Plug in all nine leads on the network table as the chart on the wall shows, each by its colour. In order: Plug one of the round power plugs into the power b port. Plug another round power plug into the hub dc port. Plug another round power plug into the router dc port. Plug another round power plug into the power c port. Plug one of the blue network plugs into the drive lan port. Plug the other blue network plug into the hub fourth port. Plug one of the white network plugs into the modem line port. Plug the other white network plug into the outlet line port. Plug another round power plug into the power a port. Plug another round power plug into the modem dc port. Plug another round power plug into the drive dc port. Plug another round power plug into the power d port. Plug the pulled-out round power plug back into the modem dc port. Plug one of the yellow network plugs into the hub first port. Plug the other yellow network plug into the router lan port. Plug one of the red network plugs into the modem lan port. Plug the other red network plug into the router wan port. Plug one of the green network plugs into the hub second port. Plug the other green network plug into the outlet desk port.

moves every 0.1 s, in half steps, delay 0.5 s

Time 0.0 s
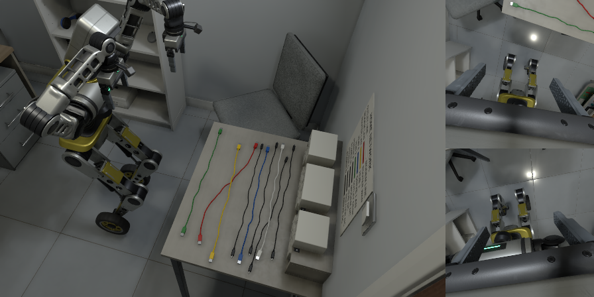C553 R406714469500600501479501402110e367684413 L455711515500600500479500402110e416678572

hold
R500496500 L500496500
R500482500e500482500 L500482500e500482500
R500466500e500464500 L500466500e500464500
R500454500e500456500 L500454500e500456500
R500448500e501456503 L500448500e500458496
R500454500e501458503 L500452500e499458497
R500460500e500460500 L500460500e500460500
R500462500e500460500 L500462500e500460500
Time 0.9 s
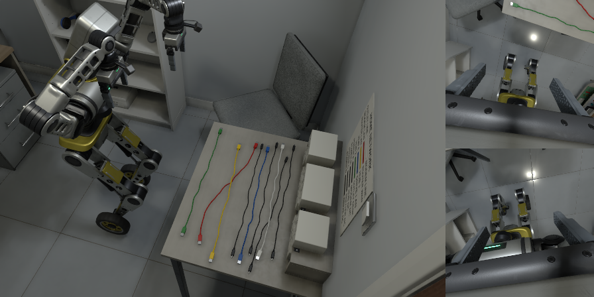C553 R406710469500600501479501402110e367680413 L455707515500600500479500402110e416674572

R500460500e500460500 L500460500e500460500
R500462500e501460498 L500462500e499460502
R500472500e500462496 L500474500e501460505
L500488500
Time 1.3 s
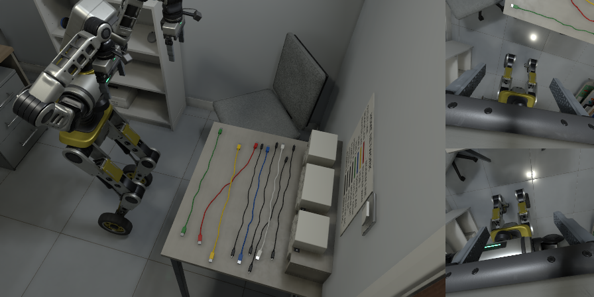C553 R406699469500600501479501402110e367670414 L455696515500600500479500402110e416665571

hold
hold
hold
hold
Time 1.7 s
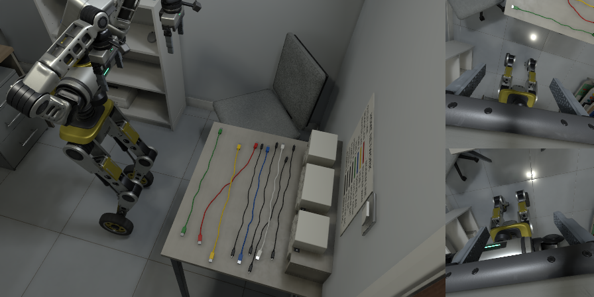C553 R406691469500600501479501402110e367662414 L455688515500600500479500402110e416656572

L500500500
L503502499501500498500
L506504501502500497500
L511506502503502495500
L514510504505502491500
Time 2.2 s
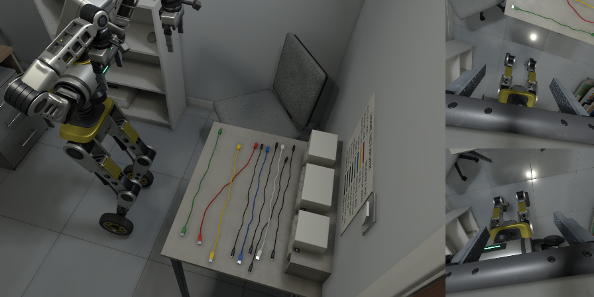C553 R406691469500600501479501402110e367661413 L455688515500600500479500402110e416656572

L520514505506502490500
L525514506508504486500
L527514505511506486500e509504496
L532516505513506482500e511506497
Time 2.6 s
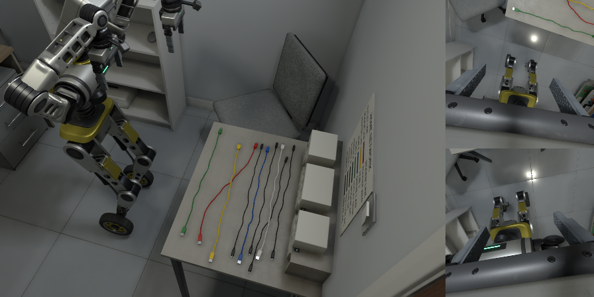C553 R406691469500600501479501402110e367661413 L456689516503600501478502402110e416656572

L536518506512508479500e509504496
L539516505513510478500e505504496
L542514504515512474500e506504494
L547514503517514473500e509504493
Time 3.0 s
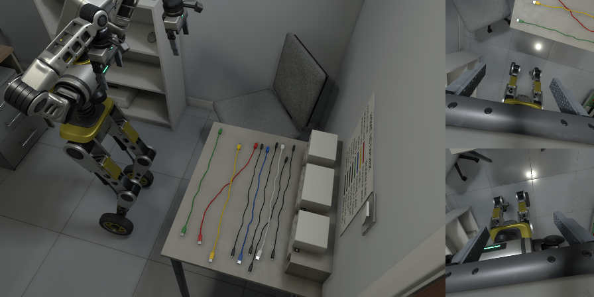C553 R406691469500600501479501402110e367661413 L461692517512599508476510403110e417656571

L549510499519516472500e509506493
L550508498520518470500e510506492
L551504493520522467500e510506495
L549498488521526466500e510506495
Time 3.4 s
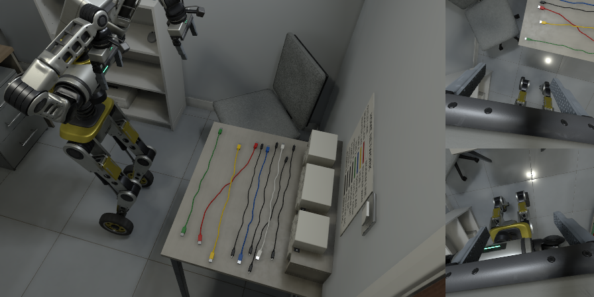C553 R406691469500600501479501402110e367661413 L470696518530594517472525407110e419657570

L549494481523528465500e510508495
L547490472524532463500e511508493
L543488463525536462500e511508493
L535484453528540461500e511508493
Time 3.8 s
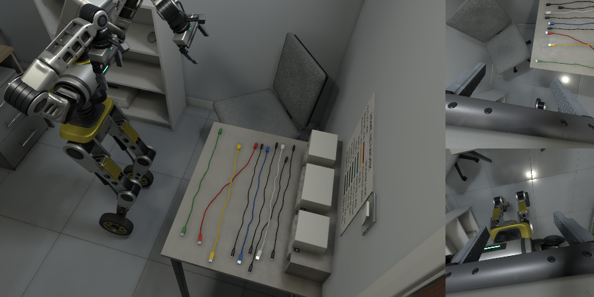C553 R406691469500600501479501402110e367661413 L481697517553582524468545417110e421658569

L525482443528542461500e511510493
L517480433528544461500e512510491
L507480422528548461500e511510493
L493480414529552459500e511510493
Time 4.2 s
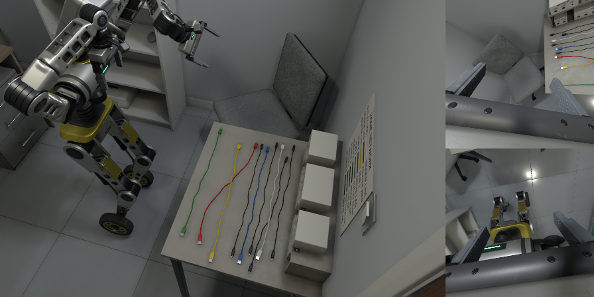C553 R406691469500600501479501402110e367661413 L491696511578559521466569436110e424660567

L483478413530552458500e512510496
L477470418529548456500e511508497
L477458430526544453500e506506501
L484446446527540448500e501502510
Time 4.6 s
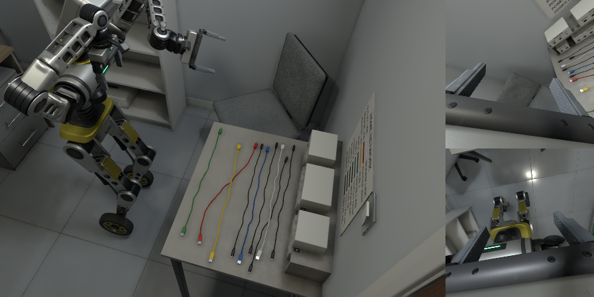C553 R406691469500600501479501402110e367661413 L495692497595530501472589465110e426662565

L490438462530534446500e500500516
L491444469536530444500e503502523
L486464468542532446500e507508527
L475498464552536449500e514514534
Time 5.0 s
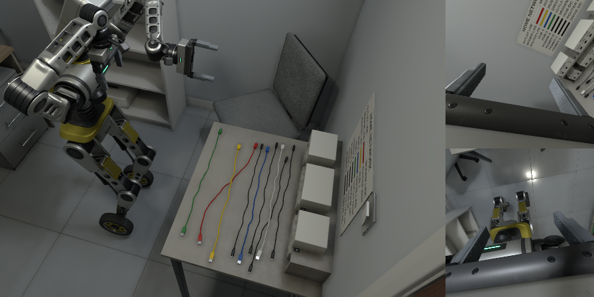C553 R406691469500600501479501402110e367661413 L491685479595501469496600493110e428664564

L464532462560540450500e521522538
L457562467567542451500e525530541
R500500500 L452586476570540449500e526536542
L448602490570540446500e526538542
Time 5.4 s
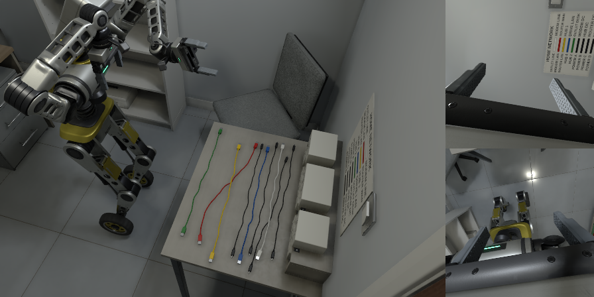C553 R406691469500600501479501402110e367661413 L488674471579477443537591515110e429664569

L446616505571542445500e524540542
L445628518569544444500
L447634529567544442500
L449636542567544442500
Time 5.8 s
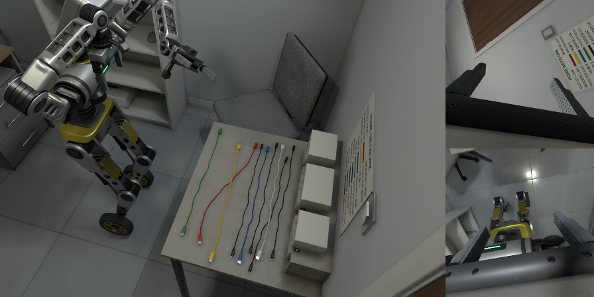C553 R406691469500600501479501402110e367661413 L479687464550489414574556536110e433670577

L452634553565546443500
L457630563561546446500e515548533
L468624572558546446500e514548532
L483612579555544447500e509542528
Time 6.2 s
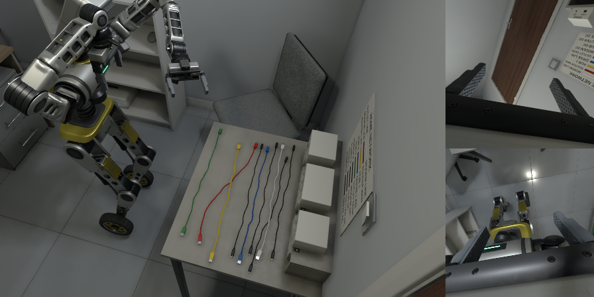C553 R406691469500600501479501402110e367661413 L468714467522522405597500523110e438679586

L495600581553542448500e507540527
L506590583550540448500e504538528
L515576584548536452500e502534524
L520564582548532454500e501532522
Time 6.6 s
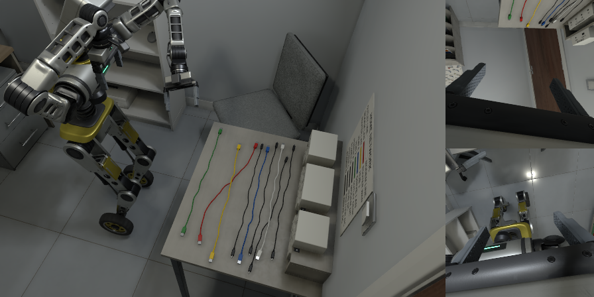C553 R406691469500600501479501402110e367661413 L459743481509558419588458480110e441688593

L527552579545530457500e499528518
L532542575543526460500e498528520
L534530572542522462500e498526515
L532520566538520464500e496524519
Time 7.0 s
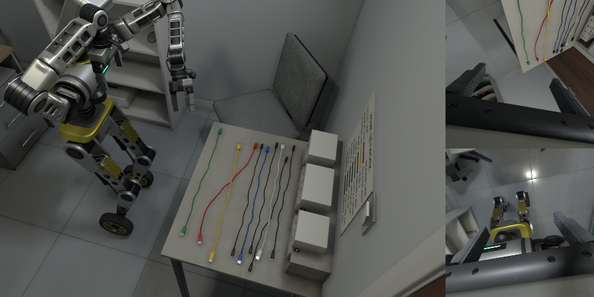C553 R406691469500600501479501402110e367661413 L459762499515580443556445438110e442697599

L530514562536516468500e496522514
L529508557534514471500e496520514
L527502551530512474500e496520511
L524500545525508478500e496518511
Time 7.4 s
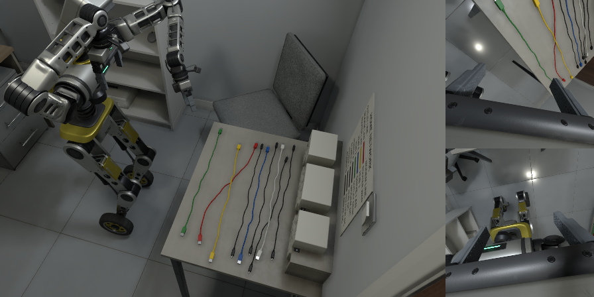C553 R406691469500600501479501402110e367661413 L466772516533588466524458413110e441703603

L520498540523506481500e496514511
L517494534522506483500e497510510
L515494530518504485500e497510505
L512494526514502488500e497508505
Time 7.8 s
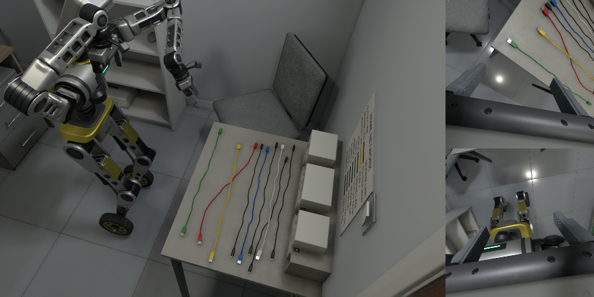C553 R406691469500600501479501402110e367661413 L472774529550585484506478403110e440708607

L509496520511502490500e497506505
L504496512509502493500e499502502
L503498507e500500500
L502498501501500498500e500502500
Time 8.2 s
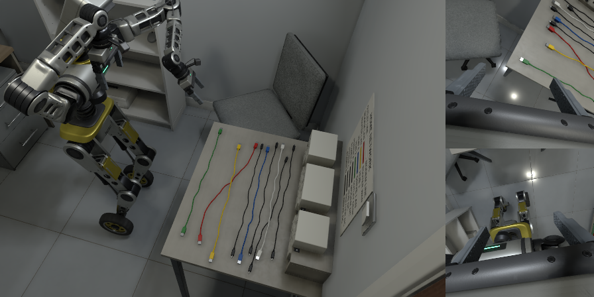C553 R406691469500600501479501402110e367661413 L476773537560580495500493400110e439710609

hold
hold
hold
hold
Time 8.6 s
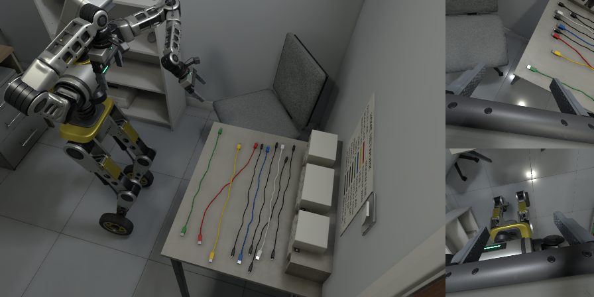C553 R406691469500600501479501402110e367661413 L478772540564577499498500400110e438711610

R503502499
R511508493498504499500
R524518487498508496500
R540530480494510494500
R551540473491512492500e527516486
R561552464490516489500e535524481
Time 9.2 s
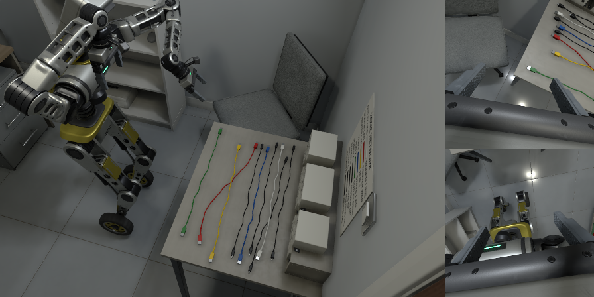C553 R406691469500600501479501402110e367661413 L478772540564577499499500400110e438711610

R570562458488518488500e536530479
R576570452488518486500e538536479
R578578449486516485500e538540476
R576586448484514481500e538546476
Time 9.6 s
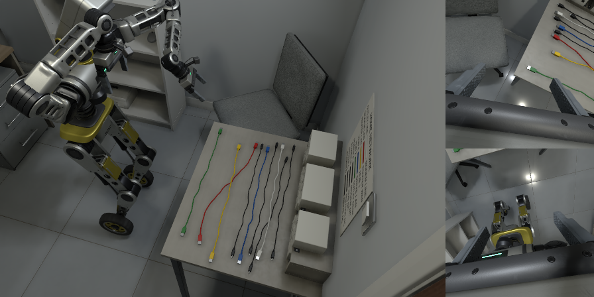C553 R413696465503600497473498404110e371664412 L478772540564577499499500400110e438711610

R573592448485512479500e536552475
R569596451485510479500e533554476
R563596454486508477500e531558476
R556596461487502476500e528564477
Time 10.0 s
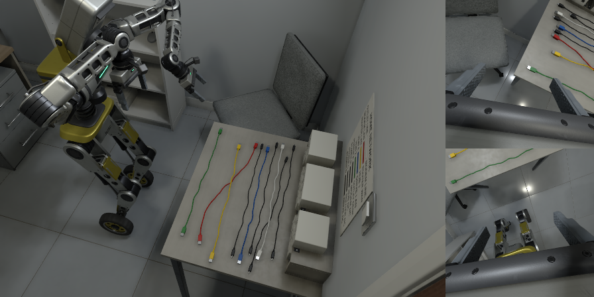C553 R428710456511599487460493409110e379671407 L478772540564577499499500400110e438711610

R546594470488498477500e522562478
R538588479490496478500e519562481
R529582487495494478500e512558484
R522576495496492479500e507552485
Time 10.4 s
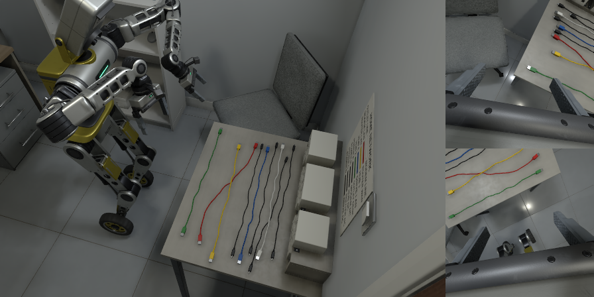C553 R444731445524594474451489414110e387683402 L478772540564577499499500400110e438711610

R515566502498490480500e504552486
R508558507500490484500e499550486
R504548509501490487500e499540490
R501538510502492489500e500532496
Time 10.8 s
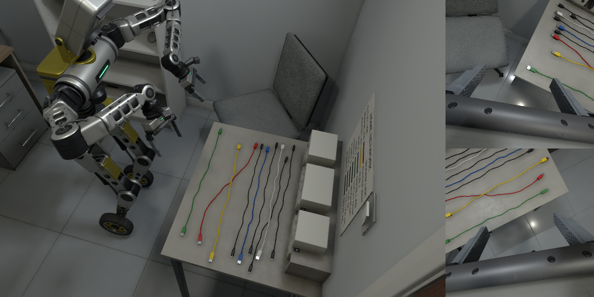C553 R454751439539586467450490414110e391697398 L478772540564577499499500400110e438711610

R500530512502494492500e500526496
R499522509501494494500
R499512506502496497500
hold
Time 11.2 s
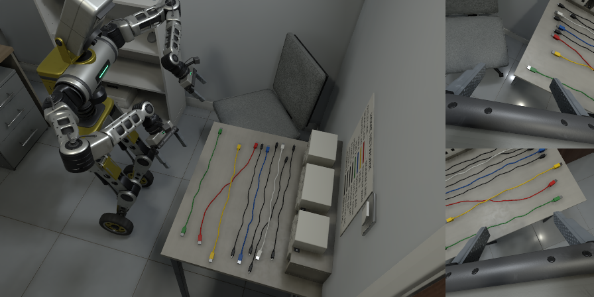C553 R456766439552580470455496411110e391707395 L478772540564577499499500400110e438711610

hold
hold
B501500494
B502500481
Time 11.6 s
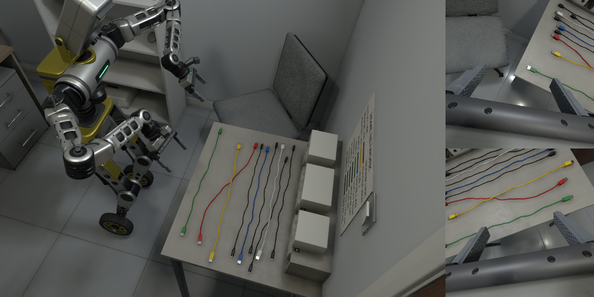C553 R456772441558577474459499409110e391711394 L478772540564577499499500400110e438711610

R499502497 B503500465
L501500498 B504500451
B505500440
R498500499 L501500498 B505499433
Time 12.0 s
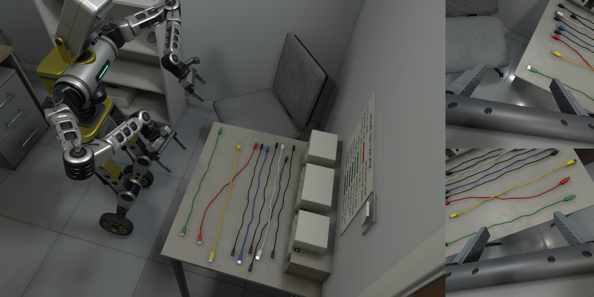C553 R456772441558577474459500409110e391711394 L478772539564577499498500400110e439711609

L499500497 B506499431
B506500433
B505500438
B504500447
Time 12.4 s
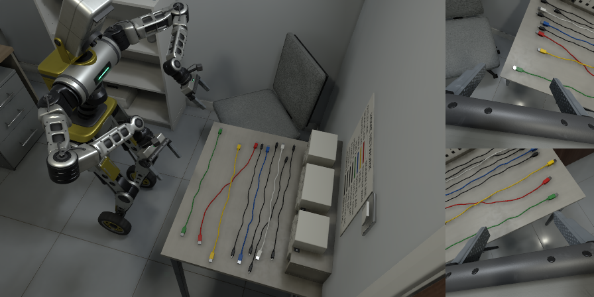C553 R446772427554577466447500415110e375711390 L482772521563577490484500401110e453711596

L499500502 B503500459
R502500501 B502500474
L501500503 B502500489
R502500501 L502500504 B507500499
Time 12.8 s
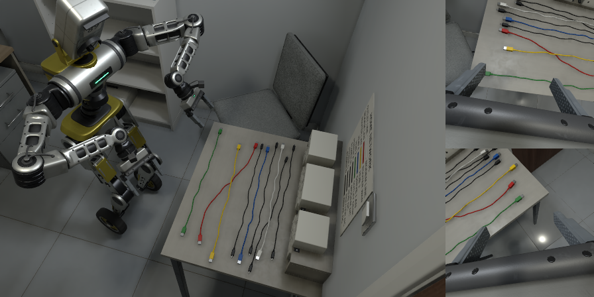C553 R428772409546577456431500428110e351711387 L483772494560577477464500407110e470711573

R502500501 B517500502
R503502499500500500500 B529500501
L502502497 B541500500
B551500499
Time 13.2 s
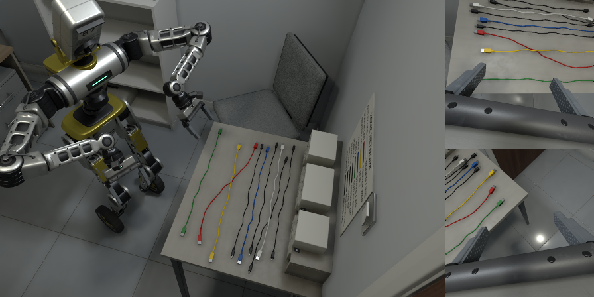C553 R420772403542577452425500434110e341711388 L481772482558577472456500410110e476711562

B557500499
B561500500
B563500500
B563500500
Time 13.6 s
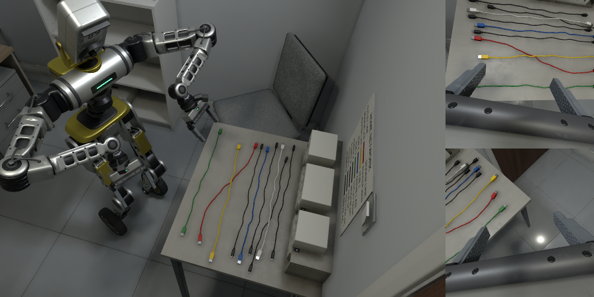C553 R429772396542577452425500434110e351711380 L490772476558576472457500410110e485711556

B560500500
B554500500
B546500500
B537500500
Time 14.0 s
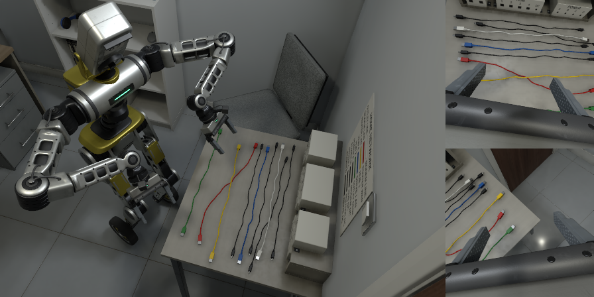C553 R450772380542577452425500434110e371711364 L512772460558577472456500410110e506711540

B526500500
B513500500
B504500504
B505500516
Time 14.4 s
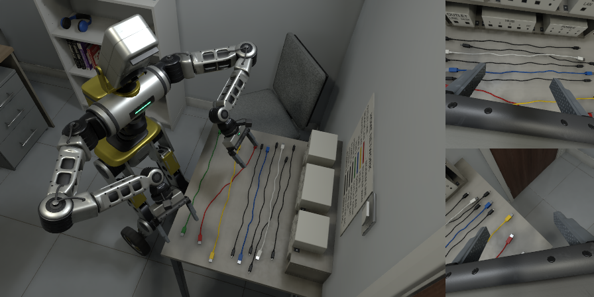C553 R470772365542577452425500434110e391711350 L531772445558577472456500410110e525711525

B511500533
R505502499 L504502500 B517501549
L503502502 B522501560
B524501565
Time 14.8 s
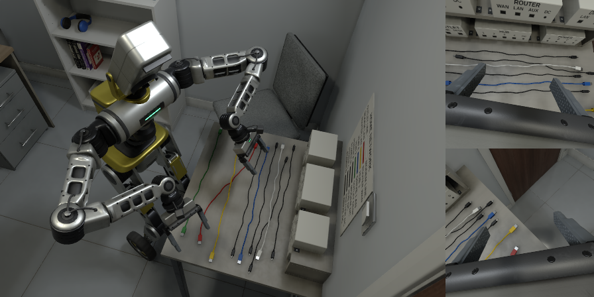C553 R476772361542577452425500434110e397711345 L537772441558577472457500410110e531711521

R502500501 B524501566
B522501561
L499500502 B519501552
B513501538
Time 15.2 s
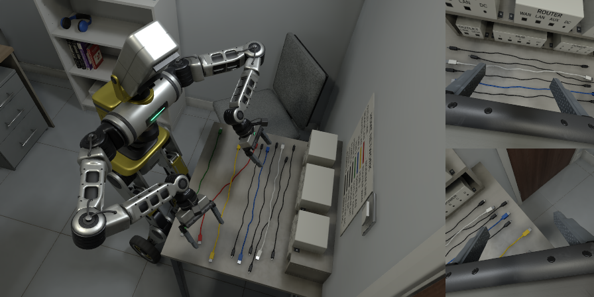C553 R496772367549577458435500424110e420711340 L545772455561577480469500405110e528711533

B507500521
R497498498 L498498499
L499498497
R498500499
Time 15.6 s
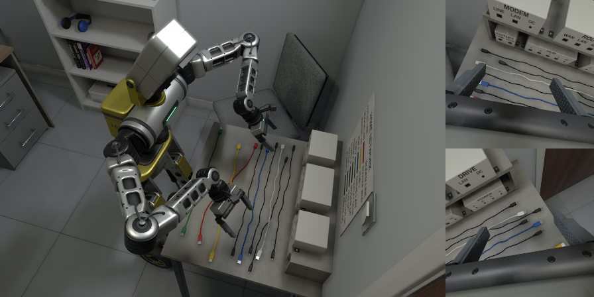C553 R522772379555577468450500414110e453711339 L554772474564577492487500401110e523711548

hold
hold
hold
R501504498500504500460 L502504504500494500460
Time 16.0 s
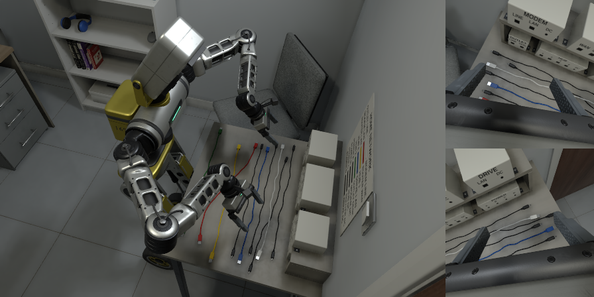C553 R527772381556577470453500412110e459711339 L556772478564577494491500400110e521711551

R504508498500510500460 L506510506500488500460
R508514495500518500460 L510516511500482500460
R509520493500524500460 L512520514500476500460
R510524492500530500460 L515524518500468500469
R511528490500532500489 L516528519500464500500
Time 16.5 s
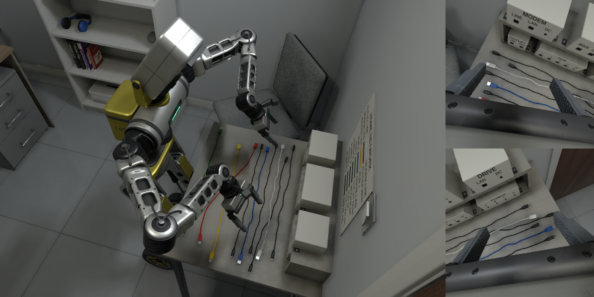C553 R527772381556577470453500412110e459711339 L556772478564577495492500400110e522711550

R512530488500534500500 L518530520500464500500
R511530490500536500500 L516530519500464500500
R510530492500536500500 L515530521500464500500
R511530490500534500500 L515528521500462500500
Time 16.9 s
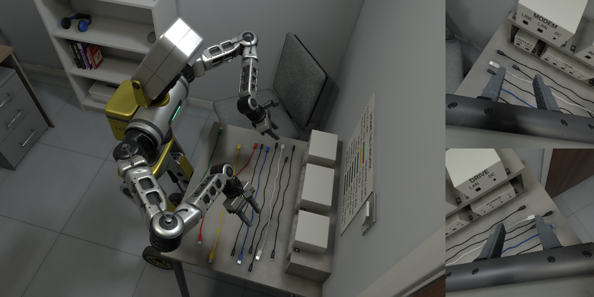C553 R528776380551577461440500420025e466714342 L558776481564577505508500400031e524714546

R511528490500534500500 L515528521500462500500
R510530492500536500500 L515530518500464500500
R511530493500536500500 L514530520500464500500
R511528493500534500500 L514530520500464500500
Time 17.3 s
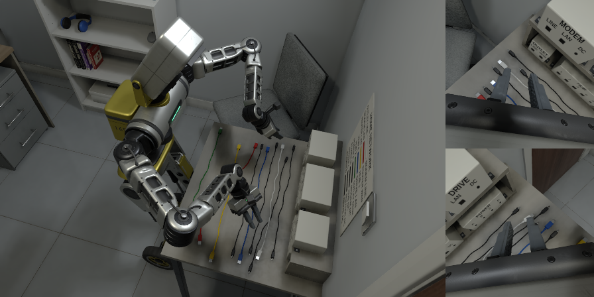C553 R531782378539577449421500439025e474718348 L562782485560577522535500406031e527718541

R510530492500534500500 L514530520500464500500
R510530492500534500500 L515530518500464500500
R515532490500534500500 L518532516500464500500
R521538492499534497500 L525536513500464500500
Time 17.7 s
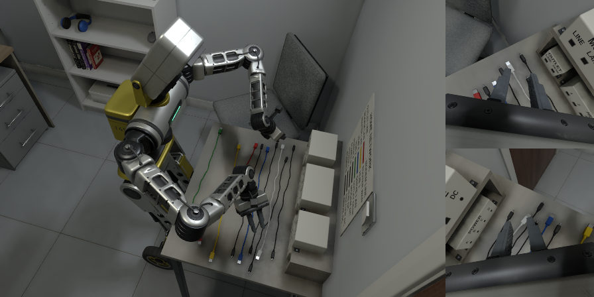C553 R533789376524577441407500463025e480723354 L565789490551577538560500420031e529722535

R527542490501532498500 L530540509500466500500
R530540490500528500500 L532540505500470500500
R532540489500524500500 L534540502500474500500
R534540490500522500500 L535540500500476500500
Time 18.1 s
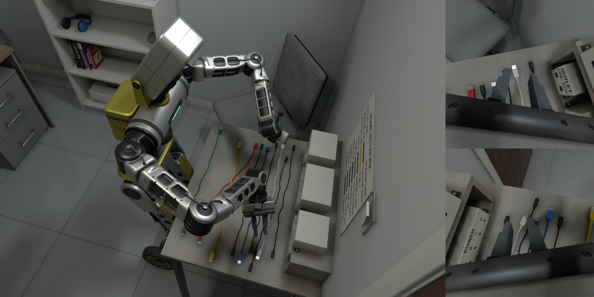C553 R535795374507577436401499488025e485729361 L568795494539577551580500440031e530728530

R530534490500516500500 L531534500500482500500
R521522492498510499500 L523524500500488500500
R509510496499506497500 L513512498
R503502499
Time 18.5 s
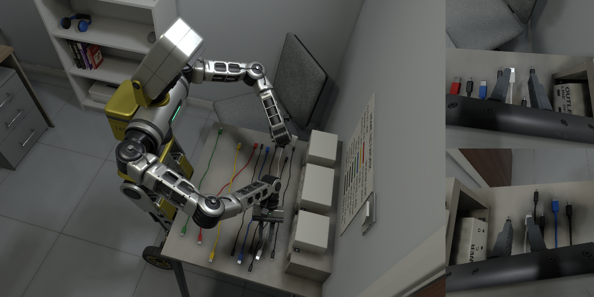C553 R541804372492577436401500512025e490736371 L575804496524577559592500462031e531734520

hold
hold
R501510494 L504508505
R502520489 L509518508499500497500
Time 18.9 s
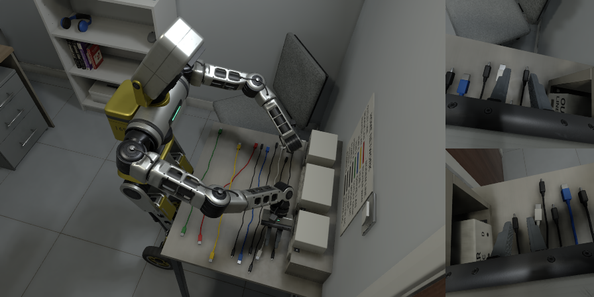C553 R547811370485576437403500523025e493740380 L581811496516577562597501474031e530739512

R504530486 L512528512
R507532485499498502500 L512532512
R504530489 L508532510
R501526494 L504526505
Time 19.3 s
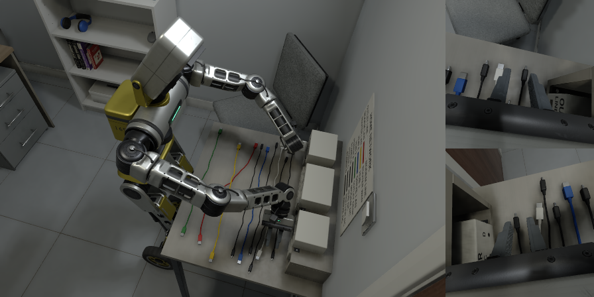C553 R547811369485577438403501524025e493741381 L581811496517577562596500473031e530739512

R500520496 L503520502
R500518500 L503516499
L500510500
hold
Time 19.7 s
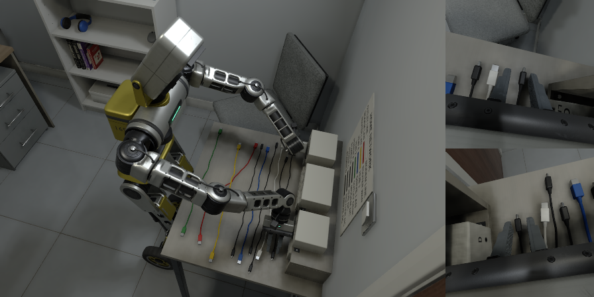C553 R548818367485576437403500523025e493745385 L584818498517577562596499474031e529743510

hold
R501500498500500500475 L499502502500500500469
hold
hold
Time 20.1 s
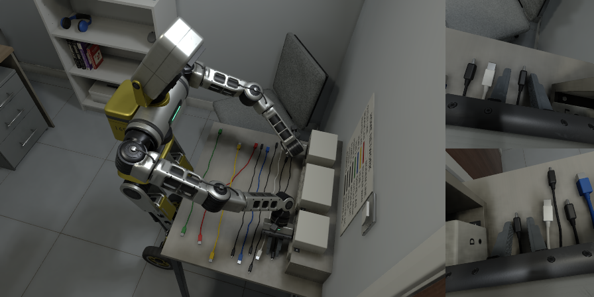C553 R548822366485576437403500523025e493747388 L584821498518577562596499473031e528745507

hold
hold
hold
R497488505500496500500 L497490498500504500500
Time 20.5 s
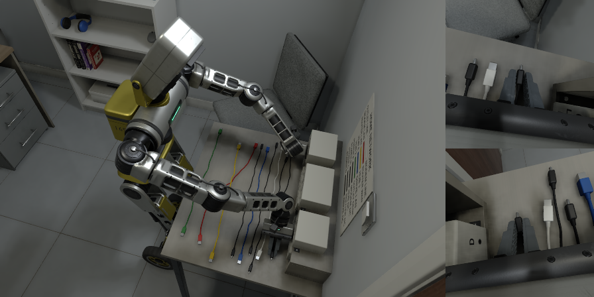C553 R548822366485576437403500523011e493747388 L584821498517577562596499473011e528745508

R494470510500492500500 L491474495500508500500
R489448514500488500500 L484452492500512500500
R485436521502482501500 L477436488500518500500
R478432524502474501500 L467432478500524500500
R473436526500466500500 L459438468500530500500
R468456523500464500500 L455456462500534500500
